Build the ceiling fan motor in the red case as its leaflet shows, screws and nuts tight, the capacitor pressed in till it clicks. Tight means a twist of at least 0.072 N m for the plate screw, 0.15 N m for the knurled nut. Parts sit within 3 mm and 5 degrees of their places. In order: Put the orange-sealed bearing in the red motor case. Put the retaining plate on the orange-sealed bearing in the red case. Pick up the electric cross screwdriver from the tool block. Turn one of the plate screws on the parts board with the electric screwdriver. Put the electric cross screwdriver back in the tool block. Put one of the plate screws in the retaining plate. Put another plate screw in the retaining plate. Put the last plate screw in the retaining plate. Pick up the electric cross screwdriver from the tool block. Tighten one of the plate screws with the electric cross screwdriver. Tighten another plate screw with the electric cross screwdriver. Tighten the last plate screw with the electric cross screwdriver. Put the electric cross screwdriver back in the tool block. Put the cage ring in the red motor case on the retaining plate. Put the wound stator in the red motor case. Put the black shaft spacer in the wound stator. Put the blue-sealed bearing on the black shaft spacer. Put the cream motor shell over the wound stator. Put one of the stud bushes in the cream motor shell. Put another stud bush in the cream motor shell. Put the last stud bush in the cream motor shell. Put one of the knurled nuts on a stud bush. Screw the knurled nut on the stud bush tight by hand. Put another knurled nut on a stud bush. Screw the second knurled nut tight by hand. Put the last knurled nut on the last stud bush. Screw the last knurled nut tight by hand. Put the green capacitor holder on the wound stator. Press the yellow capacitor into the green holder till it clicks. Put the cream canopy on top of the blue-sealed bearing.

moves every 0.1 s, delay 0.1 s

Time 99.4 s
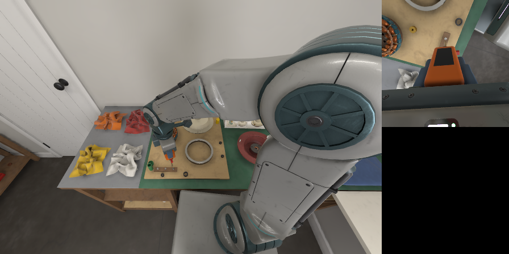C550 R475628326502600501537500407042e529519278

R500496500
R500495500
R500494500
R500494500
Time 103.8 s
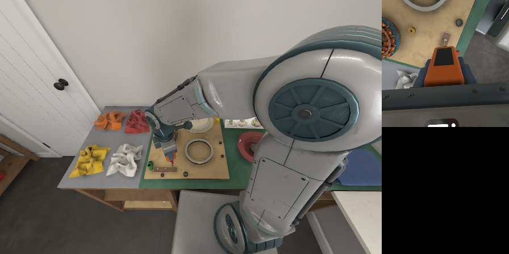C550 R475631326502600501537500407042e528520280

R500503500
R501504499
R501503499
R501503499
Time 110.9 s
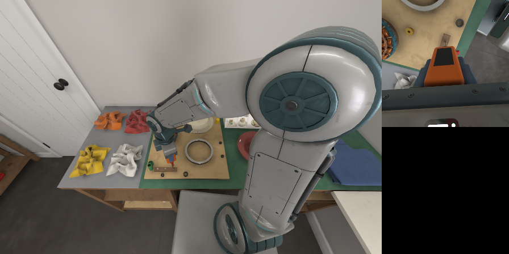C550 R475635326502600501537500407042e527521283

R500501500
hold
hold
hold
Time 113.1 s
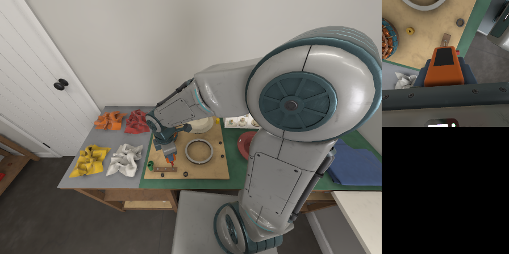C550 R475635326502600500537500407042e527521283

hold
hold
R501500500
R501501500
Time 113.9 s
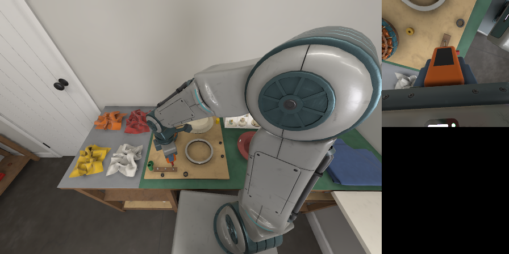C550 R475635326502600500537500407042e527521284

hold
R500500500
hold
hold
hold
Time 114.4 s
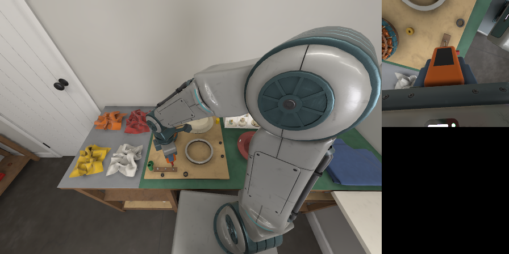C550 R475635326502600500537500407042e527521284

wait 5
R501499500
hold
R500498500
R500497500
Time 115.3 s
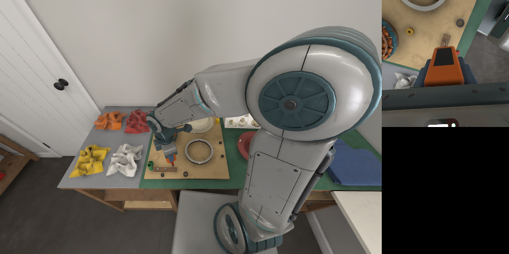C550 R475635326502600500537500407042e527521284

hold
hold
R501499501
hold
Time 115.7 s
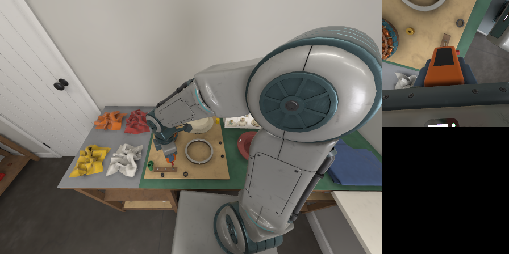C550 R475635326502600500537500407042e527521283

hold
hold
hold
hold
R500500500
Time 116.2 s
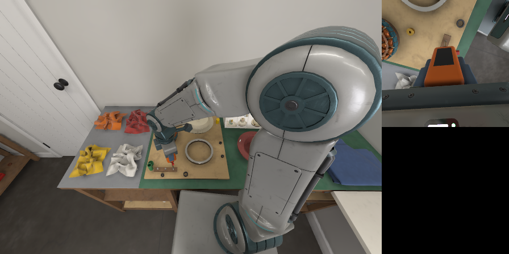C550 R475635326502600500537500407042e528521283

R500501500
hold
R500501500
hold
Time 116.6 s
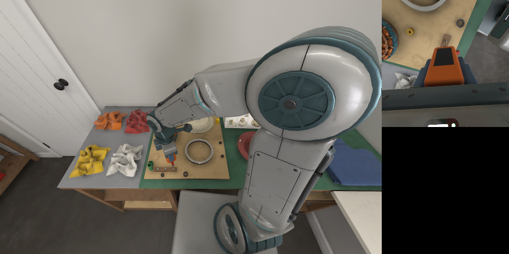C550 R475635326502600500537500407042e527521284

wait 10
R500499500
hold
R500498500
R500497500
R501497500
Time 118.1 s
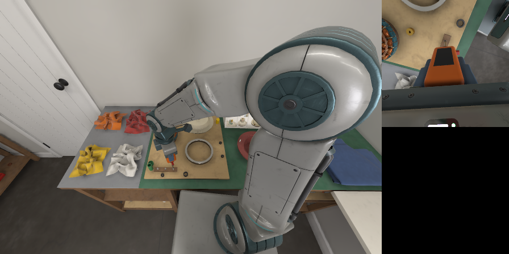C550 R475635326502600500537500407042e527521284

hold
hold
R501499500
hold
hold
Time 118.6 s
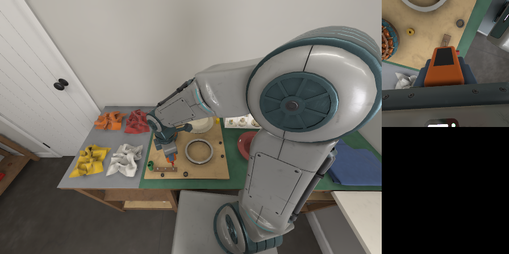C550 R475635326502600500537500407042e528521283

hold
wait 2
R500500499
hold
R500501500
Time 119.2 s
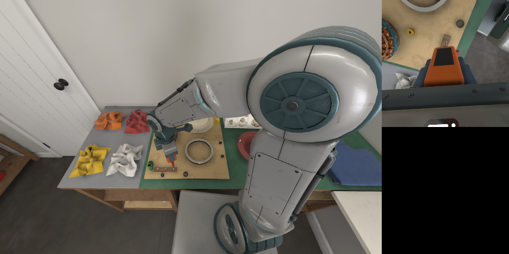C550 R476635326502600501537500407042e528521283

hold
R500501500
hold
hold
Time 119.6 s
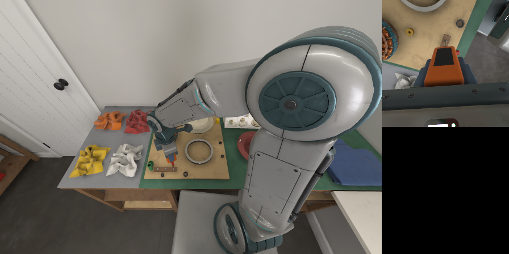C550 R475636326502600500537500407042e527521284

R501500500
hold
hold
hold
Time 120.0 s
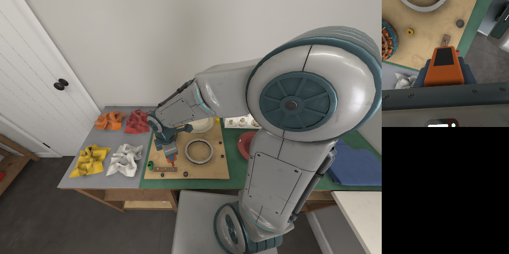C550 R476635326501600501537500407042e528521283

hold
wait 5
R500499500
R500498500
hold
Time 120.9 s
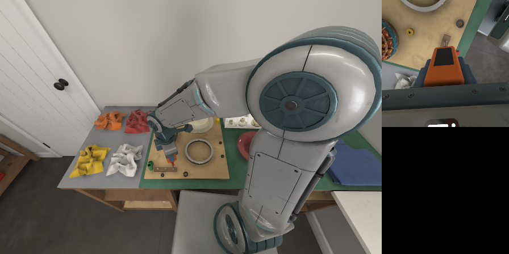C550 R476635326502600501537500407042e528521283

R501498499
hold
hold
hold
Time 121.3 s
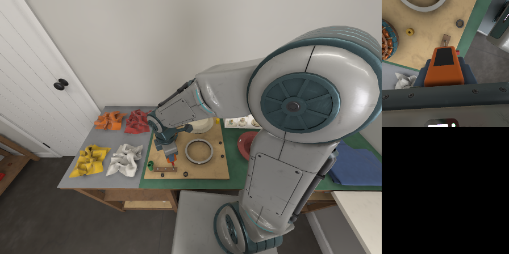C550 R476635326501600501537500407042e528520283

hold
hold
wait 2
R501500499
hold
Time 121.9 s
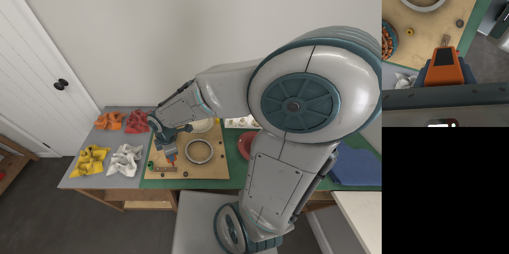C550 R476635326501600501537500407042e528520283

R501500499
R500501500
hold
hold
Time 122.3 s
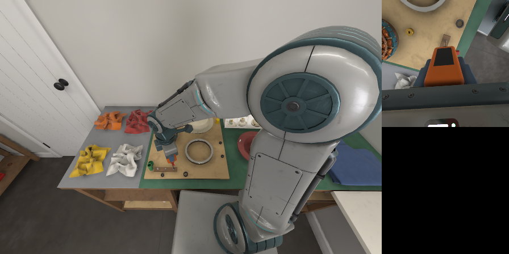C550 R476636326501600501537500407042e528521283

hold
hold
hold
hold
R500500500
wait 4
R501499500
hold
R500498500
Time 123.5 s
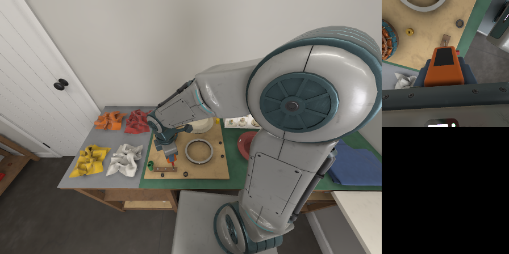C550 R476635326502600501537500407042e528521283

R500497499
hold
hold
hold
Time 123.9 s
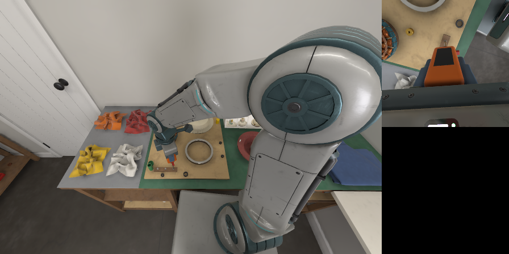C550 R476635326502600501537500407042e528520282

R500499499
hold
hold
hold
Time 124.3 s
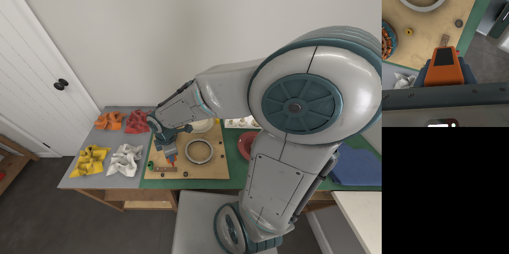C550 R476635325502600500537500407042e528520282

hold
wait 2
R500500500
R500501500
R500501500
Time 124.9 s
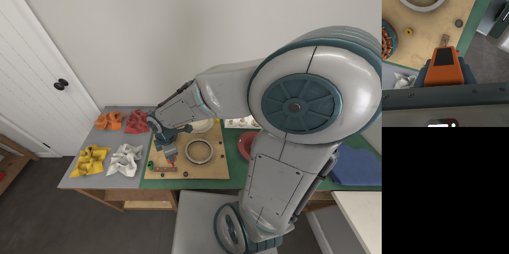C550 R476635325502600501537500407042e528520282

R500501500
hold
hold
hold
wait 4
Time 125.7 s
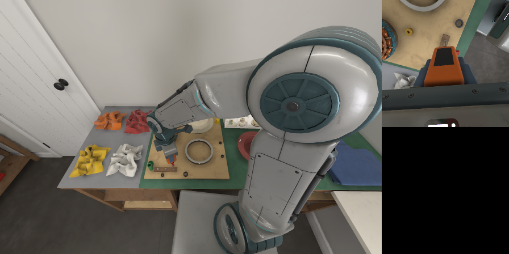C550 R476635325502600501537500407042e527521283

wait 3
R500499500
R500498500
hold
R500497500
hold
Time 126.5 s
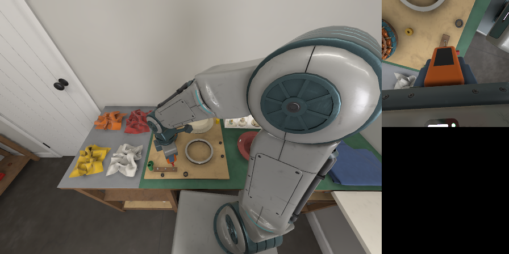C550 R476635325502600500537500407042e528520283

hold
R499499500
hold
hold
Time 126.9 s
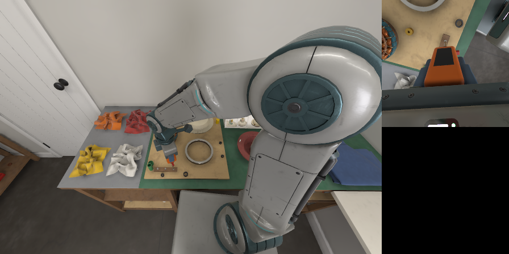C550 R475635325502600500537500407042e528520283

hold
hold
hold
hold
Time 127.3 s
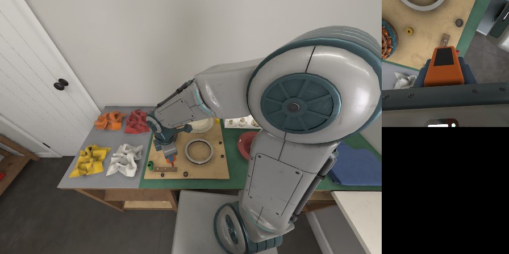C550 R475635325502600500537500407042e528520283

hold
R499500500
R499501500
R500501500
hold
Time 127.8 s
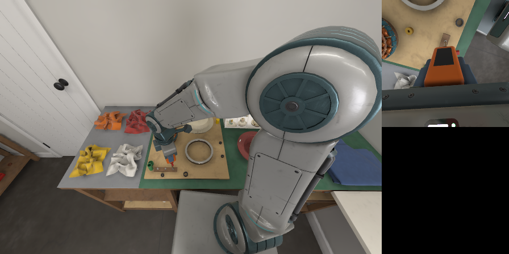C550 R475635325502600501537500407042e527521283

R501500499
R500501499
hold
R500500500
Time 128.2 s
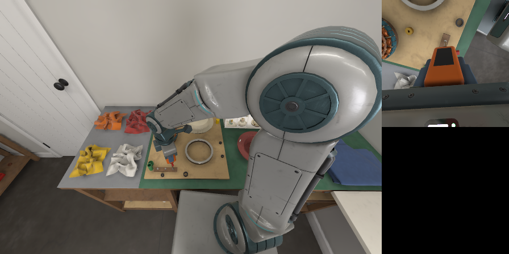C550 R475636325502600501537500407042e527521283

hold
hold
hold
hold
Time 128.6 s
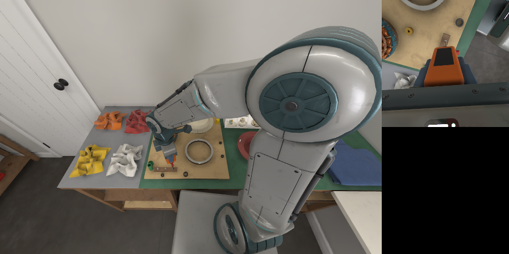C550 R475635325502600501537500407042e527521283

hold
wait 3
R500499500
R500498500
hold
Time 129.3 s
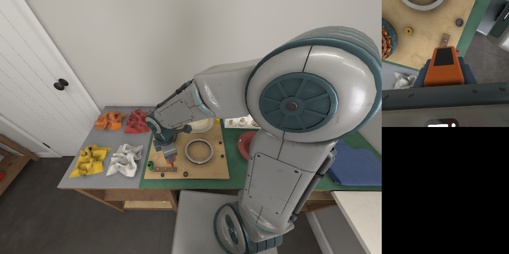C550 R475635325502600501537500407042e527521283

R500498500
hold
hold
hold
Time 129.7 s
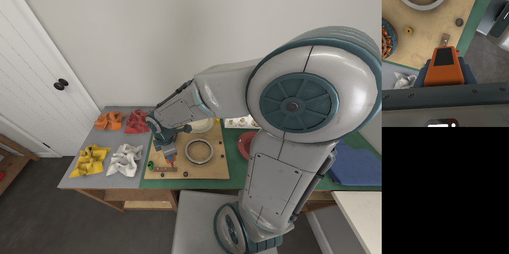C550 R475635325502600500537500407042e527521283

hold
hold
hold
hold
R500500501
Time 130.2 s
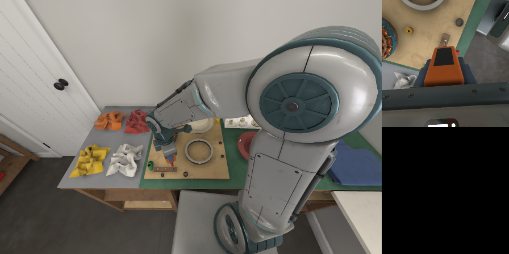C550 R475635325502600500537500407042e527521283

hold
R500500500
R500500500
R500501500
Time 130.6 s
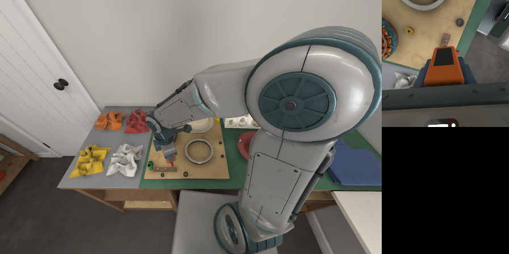C550 R475635325502600501537500407042e527521283

hold
hold
hold
hold
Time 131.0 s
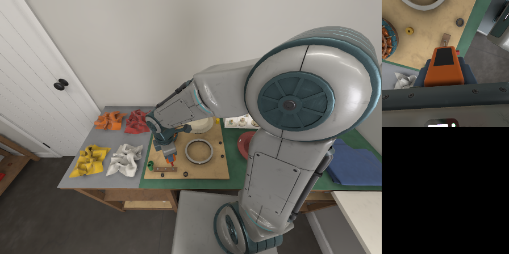C550 R475636326502600501537500407042e527521284

hold
R500500500
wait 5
R500499500
R500498500
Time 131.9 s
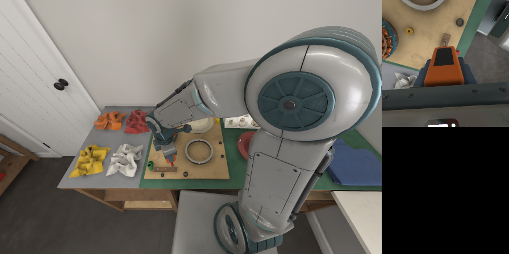C550 R475636326502600501537500407042e527521284

R500497500
hold
hold
hold
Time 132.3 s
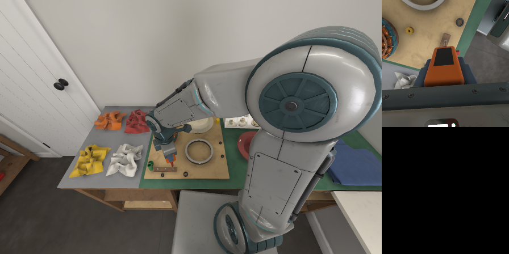C550 R475635326502600500537500407042e527521283

R500499501
hold
hold
hold
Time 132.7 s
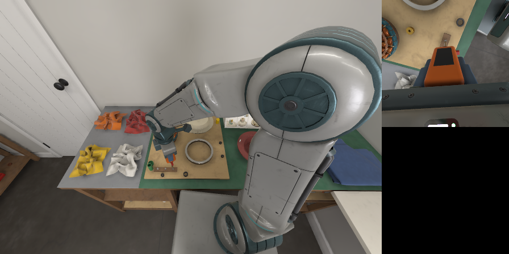C550 R475635326502600500537500407042e527521283

hold
hold
R500500500
hold
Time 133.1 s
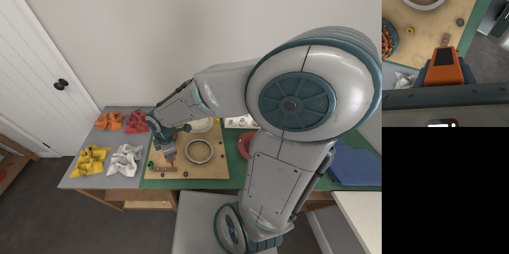C550 R475635326502600500537500407042e527521283

R500501500
hold
R500500499
R500501499
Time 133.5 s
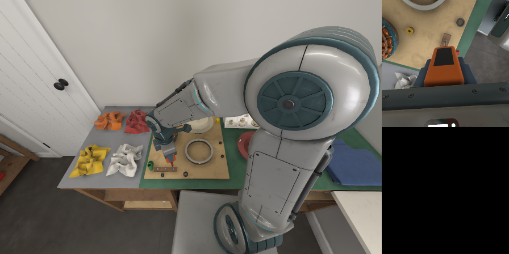C550 R475635326502600500537500407042e527521284

hold
R501500500
hold
hold
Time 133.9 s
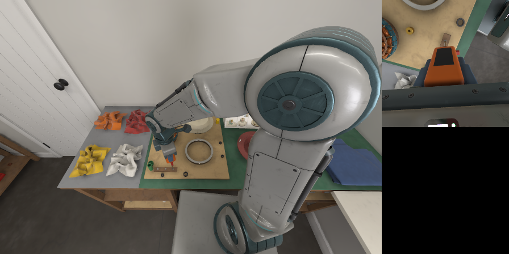C550 R475635326502600501537500407042e527521284

hold
hold
hold
hold
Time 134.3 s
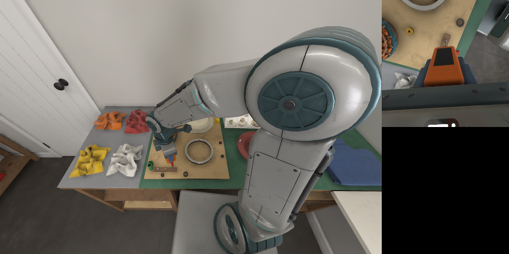C550 R475635326502600500537500407042e527521284

hold
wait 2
R500499500
R500498500
hold
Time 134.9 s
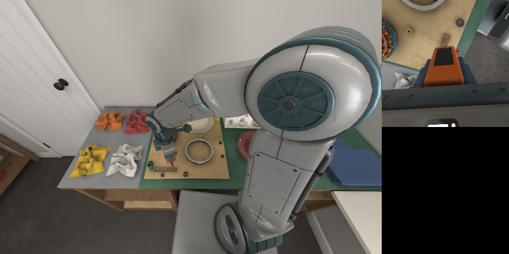C550 R475635326502600500537500407042e527521284

R500498501
hold
R500498501
R500499501
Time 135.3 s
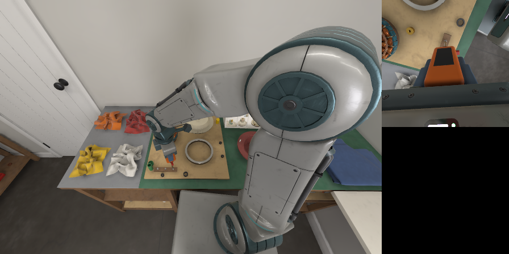C550 R475635326502600500537500407042e527521283

hold
hold
hold
hold
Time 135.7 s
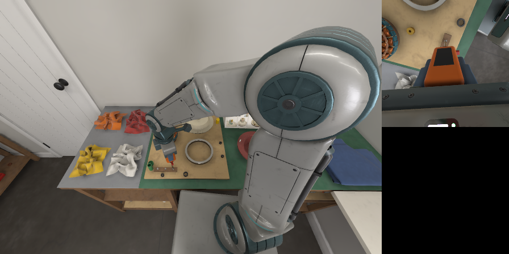C550 R475635326502600500537500407042e527521284

hold
R500500500
R500501500
hold
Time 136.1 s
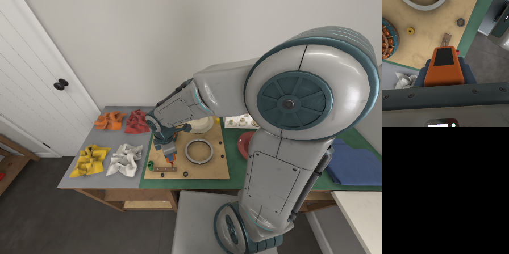C550 R475635326502600500537500407042e527521284

R501501500
hold
R500500500
hold
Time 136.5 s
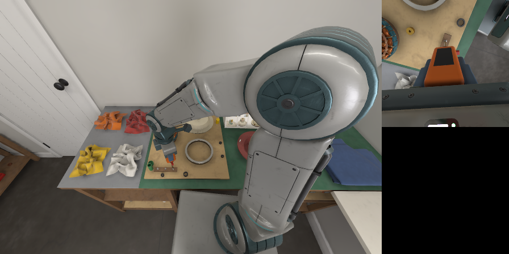C550 R475636326502600500537500407042e527521284

R500500500
hold
hold
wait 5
R500499500
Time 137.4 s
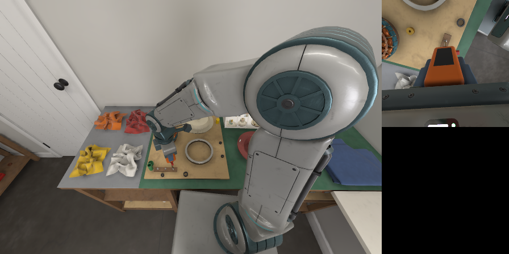C550 R475635326502600500537500407042e527521284

R500498500
hold
R501497500
R501498501
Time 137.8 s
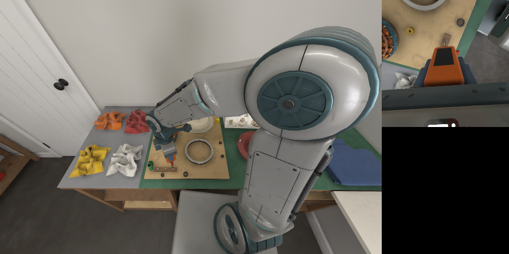C550 R475635326502600500537500407042e527521284

hold
R501499501
hold
hold
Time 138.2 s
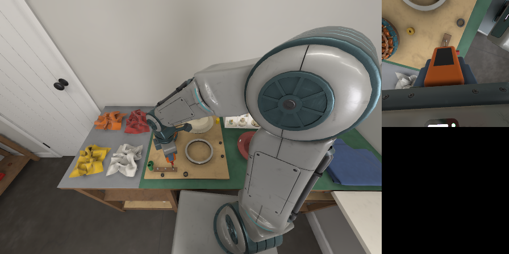C550 R475635326501600500537499407042e527521284

hold
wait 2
R501500500
hold
R501501500
